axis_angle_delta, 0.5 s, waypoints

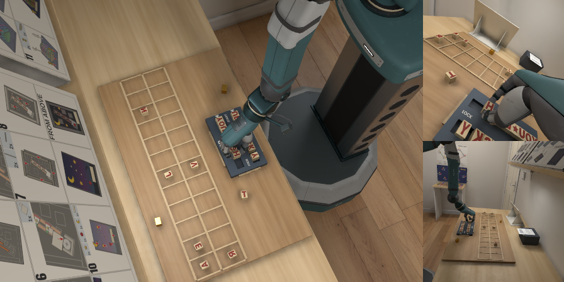R 495 142 60, 0 19 -98, 100 1 0, 8, tips 15 31 125, 15 62 125, 7 44 70. Base. Camera 753 526 1206, -17 -35 -92, -92 38 2

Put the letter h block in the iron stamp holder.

position: 0.0 0.0 -1.0; rotation: 0.51 -0.07 -0.86 0.8; gripper: 0.0; thumb: 0.0 0.2 -0.1; index: 0.0 -0.2 0.0; middle: 0.0 0.0 0.1
base: 0.1 0.0 0.0
